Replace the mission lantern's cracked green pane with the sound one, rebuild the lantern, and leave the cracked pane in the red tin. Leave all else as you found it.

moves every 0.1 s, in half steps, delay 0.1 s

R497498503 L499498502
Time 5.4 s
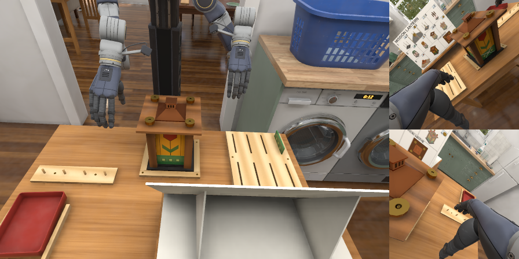C541 R444608388500600500490500401096t515488623i521606624m504606625r487607622l472604602e425604472 L538605431500600500510500599096t515512623i521394624m504394625r487393622l472396602e558609508

hold
Li501500500r500511501l500502501
Li502500500m501500500r500542494l502524507
Li502500500m502500500r502563467l506554496
Lr503551448l507561468
R499500502 Lr502523457l505539455
Ll501511465
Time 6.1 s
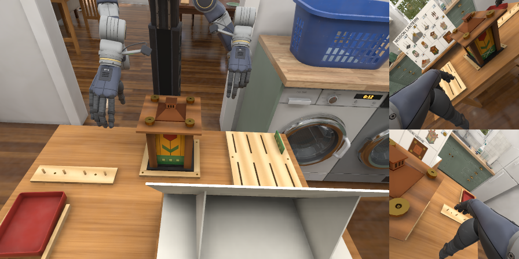C541 R444608388500600500490500401096t515488623i521606624m504606625r487607622l472604602e425604472 L538605431500600500510500599096t515512623i523394624m506394625r490460581l478459586e558609508

Ll500500486
Lr500500498l501500496
Lr500500498l501500498
Ri501500500r500489501l500498501 Lr500500498l501500498
Ri502500500m501500500r500458494l502476507 Lr500500498
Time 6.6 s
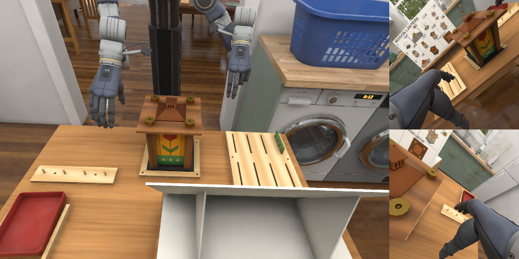C541 R444608388500600500490500401096t515488623i521606624m504606625r487604622l472604603e425604472 L538605431500600500510500599096t515512623i523394624m506394625r490461569l479462562e558609508

Ri502500500m502500500r502437467l506446496 Lr500500498l500500499
Rm502500500r503449447l507439468 Ll500499499
Rr502477457l505461455
Rl501489465 Lr500499499l500499499
Rr500500496l500500486
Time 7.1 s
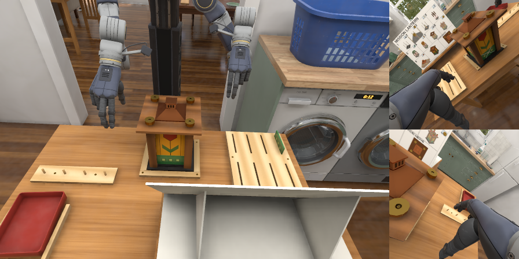C541 R444608388500600500490500401096t515488623i523606624m506606625r490539571l479538566e425604472 L538605431500600500510500599096t515512623i523394624m506394625r490460567l479461560e558609508

Rr500500498l501500496
R499494502r500500498l501500498 L497496503
R499484502r500500498l501500498e500486500 L497486503e500488500
R497474503r500500498e500472500 L497472503e499472502
R497462503r500500498l500500499e499462502 L497460503e500462500
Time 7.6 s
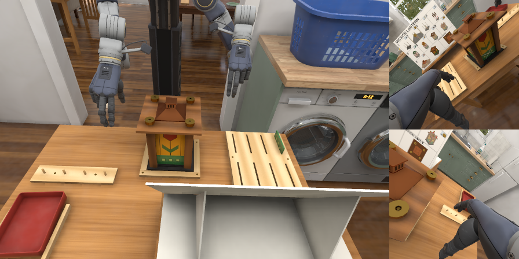C541 R444605388500600500490500401096t515488623i523606624m506606625r490539568l479538561e425601472 L538602431500600500511500599096t515512623i523394624m506394625r490460566l479461559e558605508

R497452503l500501499e500456497 L497452503e504456495
R497446503r500501499e502454494 L499448502e509452492
R499452502r500501499l500501499e503458497 L499454502e505456494
R499458502e501460498 L499458502e501460498
R499460502e500460500 L499458502e500460500
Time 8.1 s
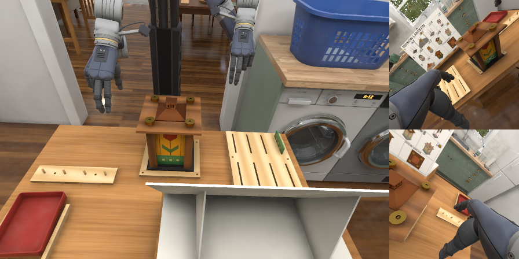C541 R444592388500600500490500401096t515488623i523606624m506606625r490540566l479539560e425589471 L538589431500600500511500599096t515512623i523394624m506394625r490460566l479461559e560593507

R497460503e498460499 L497458503e500460500
R497460503e498460499 L497458503e500460500
R497460503e500460500 L499460502e500460500
R499458502e501458498 L499458502e501460498
R499460502e500460500 L497460503e498462499
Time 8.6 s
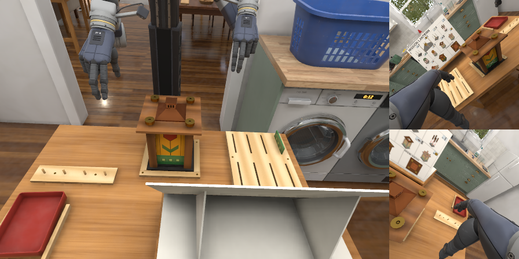C541 R444581388500600500490500401096t515488623i523606624m506606625r490540566l479539559e425578472 L538578431500600500510500599096t515512623i523394624m506394625r490460566l479461559e560582507

R499458502e500460500 L497458503e500460500
R497458503e500458500 L497458503e500458500
R497460503e500460500 L499460502e499460502
R497468503e497464503 L499468502e492466507
R497480503e499474504 L499480504e491478505
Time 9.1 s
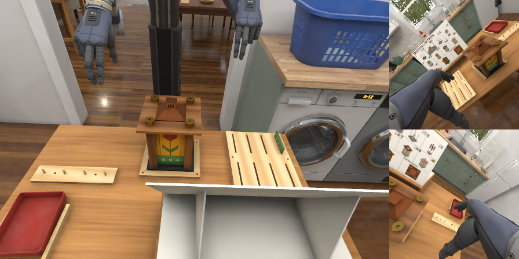C541 R444570388500600500490500401096t515488623i523606624m506606625r490540566l479539559e425567472 L538568430500600500510500599096t515512623i523394624m506394625r490460566l479461559e559571508

Re499490502
hold
R499498502
hold
hold
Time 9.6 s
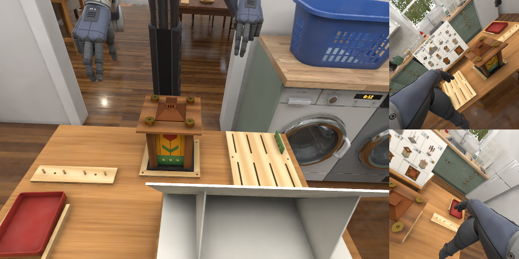C541 R444570388500600500490500401096t515488623i523606624m506606625r490540566l479539559e424565472 L538567431500600500510500599096t515512623i523394624m506394625r490460566l479461559e558570508

hold
R499494502498498499500
R501488498498492499500
R505480497496486499500e484494487
R507470495493480499500e473492483
R508462493491474498500e469488481
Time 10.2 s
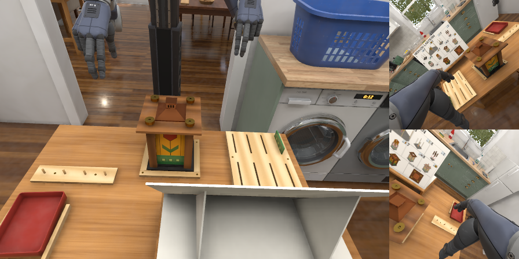C541 R446566387500600497500497400096t515488623i523606624m506606625r490540566l479539559e421564470 L538567431500600500510500599096t515512623i523394624m506394625r490460566l479461559e558570508

R511458496490468500500e464484478
R511456499489462501500e455484476
R512454504487458503500e446482475
R510458510488454506500e439478477
R507464516488450508500e434474480
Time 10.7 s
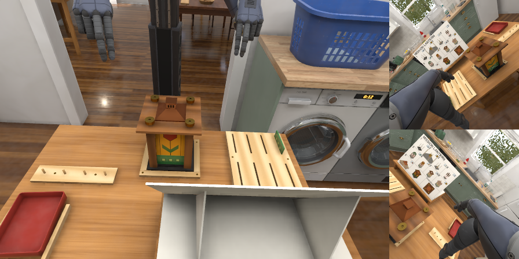C541 R449554386500599487537488408096t515488623i523606624m506606625r490540566l479539559e408560464 L538567431500600500510500599096t515512623i523394624m506394625r490460566l479461559e558570508

R504472527490448510500e429474484
R500484536494448511500e422472489
R495496542496448512500e420470494
R490508548500448513500e419468502
R485518554504450511500e420468507
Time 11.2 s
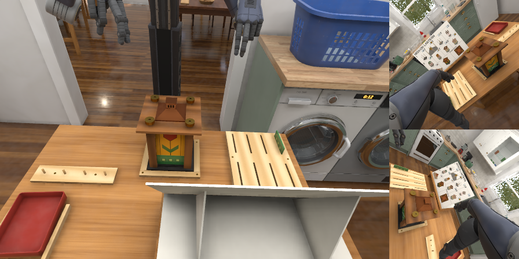C541 R449551395497598480578490438096t515488623i523606624m506606625r490540566l479539559e387552462 L538567431500600500511500599096t515512623i523394624m506394625r490460566l479461559e558570508

R478524559507452508500e422468514
R473530563509456508500e425470519
R471532564513462506500e433470523
R470534563516468503500e439472525 L499498502
R471530559516472500500e446474526
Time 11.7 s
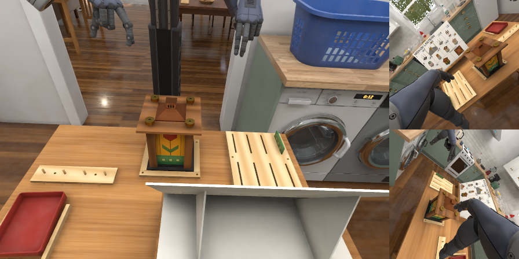C541 R442560412497599488596500472096t515488623i523606624m506606625r490540566l479539559e367544468 L538567431500600500511500599096t515512623i523394624m506394625r490460566l479461559e558570508

R472526554514476498500e454478525
R475522547514482498500e465482521
R481516539513486497500e473484517
R486510530510490498500e480488512
R491506518e488494508
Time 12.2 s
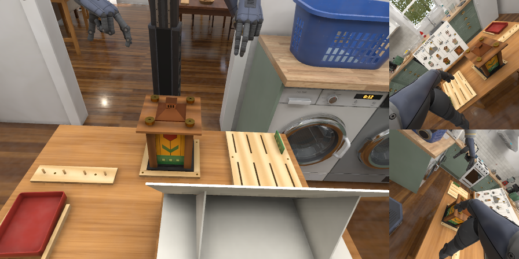C541 R437566424499600499599500489096t515488623i523606624m506606625r490540566l479539559e357539474 L538567431500600500510500599096t515512623i523394624m506394625r490460566l479461559e558570508

Re495496503
R499500504501500498500
hold
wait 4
R499498504
hold
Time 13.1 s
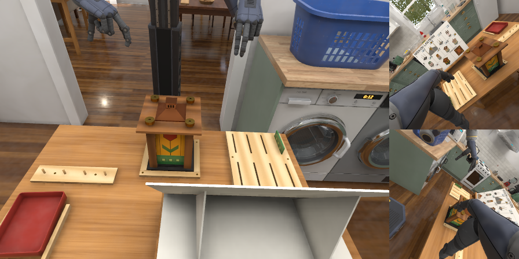C541 R436566425500600500599500489096t515488623i523606624m506606625r490540566l479539559e356539474 L538567431500600500510500599096t515512623i523394624m506394625r490460566l479461559e558570508

hold
hold
L496500502498504499500
L484498497500516497500e512490494
L462498493499534494500e530476488
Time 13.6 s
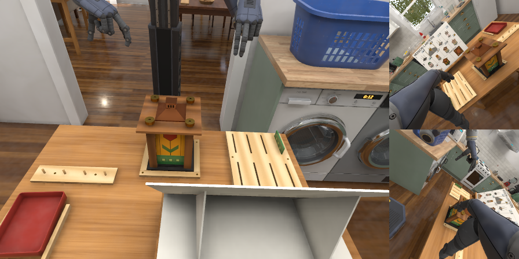C541 R436566425500600500599500489096t515488623i523606624m506606625r490540566l479539559e356539474 L536567430501600500516500599096t515512623i523394624m506394625r490460566l479461559e559569508

L443500490499552492500e542464483
L430504495499568492500e549452478
R499498502 L419506502501576496500e554440474
L417508510501578498500e554430469
L422512520502576501500e549426468
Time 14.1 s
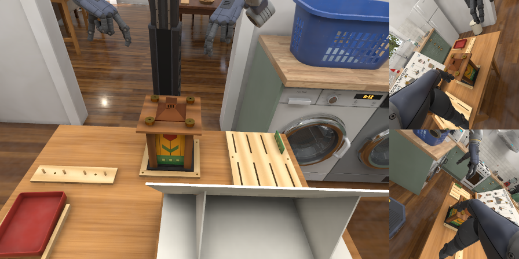C541 R436566425500600500599500489096t515488623i523606624m506606625r490540566l479539559e356539474 L517568429507600498572497570096t515512623i523394624m506394625r490460566l479461559e573554501

L433512526503568505500e544424468
L446510529505556507500e535426469
L460506524505542507500e525434472
L473504517504530508500e516450480
L483502512502518507500e508468486
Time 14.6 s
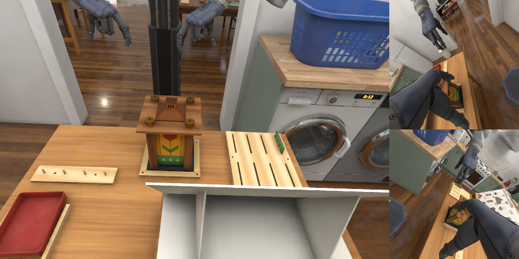C541 R436566425500600500599500489096t515488623i523606624m506606625r490540566l479539559e356539474 L504571435501600500596499528096t515512623i523394624m506394625r490460566l479461559e581536493

L492500507500508503500e503484493
hold
L497500503
hold
hold
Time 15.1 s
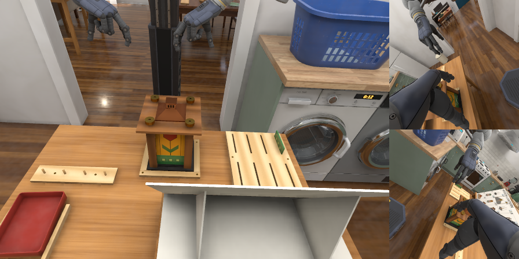C541 R436566425500600500599500489096t515488623i523606624m506606625r490540566l479539559e356539474 L502571436500600500597500524096t515512623i523394624m506394625r490460566l479461559e582534493

hold
hold
L499498504
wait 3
B503502501
B511507504
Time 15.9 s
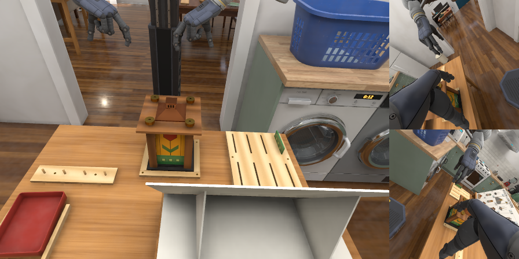C541 R436566425500600500599500489096t515488623i523606624m506606625r490540566l479539559e356539474 L503571436500600500597500524096t515512623i523394624m506394625r490460566l479461559e582534492

B522515509
L505502494 B533522513
B541527515
B545531517
B546532518
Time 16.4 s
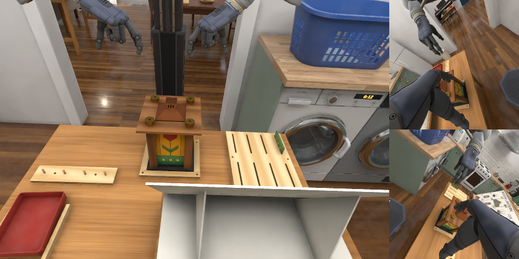C541 R453566403500600500600500494096t515488623i523606624m506606625r490540566l479539559e371539449 L518571417500600500596500529096t515512623i523394624m506394625r490460566l479461559e595534479

B545530517
B540526515
B531521513
B521515509
B511507504
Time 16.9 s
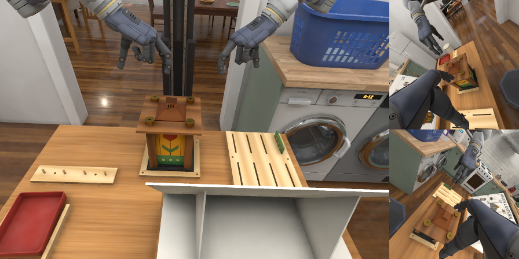C541 R472566382500600501600500500096t515488623i523606624m506606625r490540566l479539559e386539424 L537571399500600500594500534096t515512623i523394624m506394625r490460566l479461559e609534466

hold
hold
hold
hold
hold
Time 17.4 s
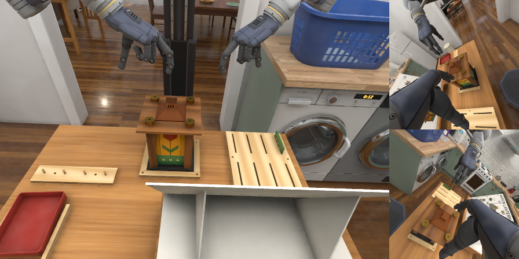C541 R471566383500600500600500500096t515488623i523606624m506606625r490540566l479539559e387539423 L536571400500600500594500534096t515512623i523394624m506394625r490460566l479461559e610534465

hold
hold
hold
hold
R510510503t500502501i500497501m500498500 L499518504t500498501i500503501m500502500
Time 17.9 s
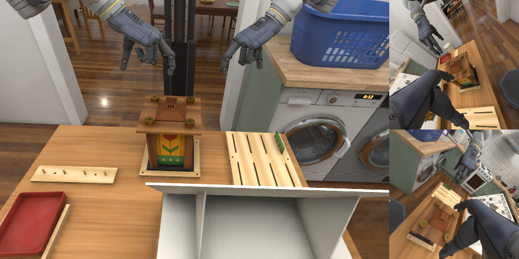C541 R472566382500600500600500500096t515488623i523606624m506606625r490540566l479539559e387539422 L536571400500600500594500534096t515512623i523394624m506394625r490460566l479461559e610534465

R527524501t500510501i500487501m500490500 L500542503t500490501i500513501m500510500
R544536502t500511501i500486501m500488500 L502562501t500489501i500515501m500512500
R554542503t500514501i501489500m500488500 L502570501t500486501i501511500m500512500e488530511
R553542504t500512500i501490500m500488500 L500560503t500488500i501510500m500512500
R543540504t500512500i500489500m500488500 L500542503t500488500i500511500m500512500
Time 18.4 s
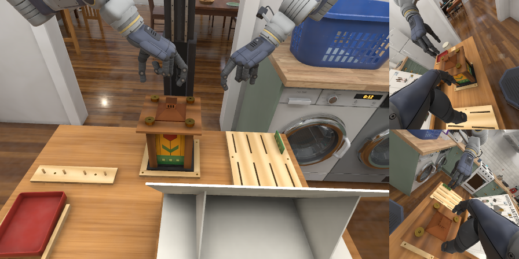C541 R484576382500600501600500500071t515504625i524589626m506591625r490540566l479539559e394543419 L537587400500600500594500534071t515496625i524412626m506409625r490460566l479461559e607541468

R522536505t500510500i500491500m500489500 L500520503t500488500i500511500m500512500
R505530504t500514499m500494499r500500499l500500499e505510504 L497504503t500489500i500511500m500512500
R499516502498500499500t500501500i500498500m500498500l500499500 Lt500490500i500511500m500512500
Rt500509499i499493499m500494499l501500500 Lt500491500i500506500m500505500
R497500503t500497500i500499499m500499500l500500501 Lt500498500i500504500m500505500
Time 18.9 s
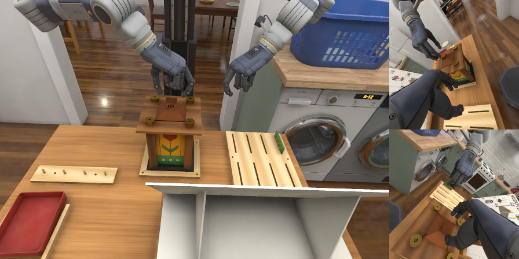C541 R487583382500600500600500500048t515516624i524578625m506580625r490540566l479539559e396546419 L537590400500600500594500534037t515480625i524429626m506427625r490460566l479461559e606543469

Ri500501500 Lt500497500
R499502502m500502501 Lt500496499i500504499m500504499r500500499
R499516502r500500501 Lt500497500i500500499m500501500r500500499
R499532502 Lt500499500i500499500r501500500
R499538502 Lr500500501
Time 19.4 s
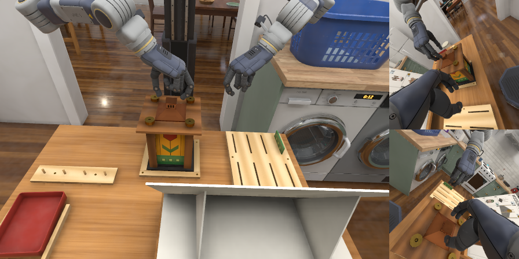C541 R487587382500600500600500500050t515514624i524579625m506580626r490540566l478539560e397548420 L537590400500600500594500534031t515476624i524431625m506430625r490460566l479461559e606543469

R499534502
R499518502
hold
hold
Rt500505500i500496500m500495500
Ri500495500
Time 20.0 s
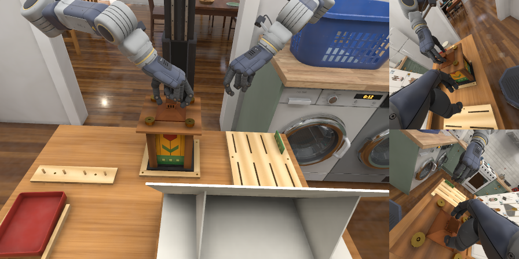C541 R487591382500600500600500500049t515515624i524578625m506579626r490540566l478539560e397550422 L537590400500600500594500534031t515476624i524430625m506430625r490460567l479461559e606543469

R497500503t500505500i500495500m500495500
Rt500504500i500495500m500495500
Rt500504500i500495500m500495500
Ri500495500m500495500
Rt500504500i500495500m500494500
